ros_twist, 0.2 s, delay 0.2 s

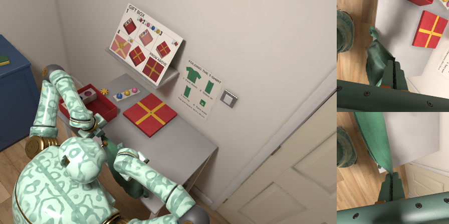R 319 -110 1138, 40 1 -92, 92 2 40, 3. L 311 137 1136, 40 1 -92, 92 1 40, 3. Base. Camera -41 -393 2097, 55 34 -77, 67 -72 16

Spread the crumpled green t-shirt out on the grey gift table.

right_twist: {linear: {x: -0.002, y: 0.001, z: 0.000}, angular: {x: 0.00, y: 0.00, z: 0.00}}
right_gripper: {position: 0.003}
left_twist: {linear: {x: 0.000, y: 0.000, z: 0.000}, angular: {x: 0.00, y: -0.01, z: 0.01}}
left_gripper: {position: 0.003}
cmd_vel: {linear: {x: 0.000, y: 0.000}, angular: {z: 0.00}}
